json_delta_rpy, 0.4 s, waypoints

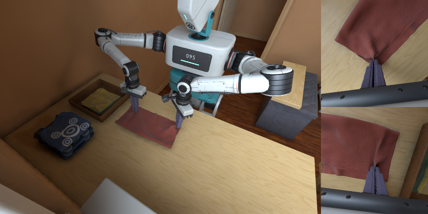R 383 -200 18, 4 0 -100, 5 -100 0, 2. L 365 59 21, 3 -3 -100, -63 -78 1, 2. Base. Camera 874 248 690, -61 -35 -71, -50 87 0

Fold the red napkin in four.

{"right": {"position": {"x": -2.4, "y": -0.5, "z": -4.6}, "rotation": {"roll": -0.2, "pitch": 0.7, "yaw": 0.0}, "grip": 0.04}, "left": {"position": {"x": -1.5, "y": 0.9, "z": -3.5}, "rotation": {"roll": 0.1, "pitch": 0.1, "yaw": -0.2}, "grip": 0.04}}
